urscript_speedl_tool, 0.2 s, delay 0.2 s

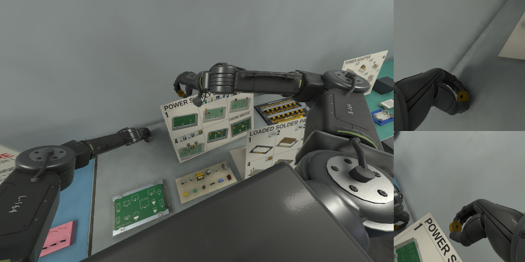R -60 337 411, -32 90 28, -69 -43 59, 18, tips 13 22 104, 20 53 105, 6 52 105, -8 36 47, -18 35 43. L -295 682 412, 0 100 0, 7 0 -100, 22, tips 13 -20 105, 20 -55 106, 5 -56 106, -8 -34 55, -18 -33 50. Base. Camera 1499, 0 83 56, 100 0 0

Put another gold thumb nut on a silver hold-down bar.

speedl(in_tool([0.000, 0.000, 0.000, 0.00, 0.00, 0.00]), a=5) # right
rq_move(246) # right
set_thumb([0.000, 0.000, 0.000]) # right
set_index([0.000, 0.000, 0.000]) # right
set_middle([0.000, 0.000, 0.000]) # right
set_ring([0.000, 0.000, 0.000]) # right
set_little([0.000, 0.000, 0.000]) # right
speedl(in_tool([0.000, 0.000, 0.000, 0.00, 0.00, 0.00]), a=5) # left
rq_move(243) # left
set_thumb([0.007, -0.066, -0.029]) # left
set_index([-0.004, 0.030, -0.012]) # left
set_middle([-0.005, 0.028, -0.016]) # left
set_ring([0.000, 0.000, -0.005]) # left
set_little([0.002, 0.000, -0.005]) # left
set_base([0.000, 0.000, 0.00])
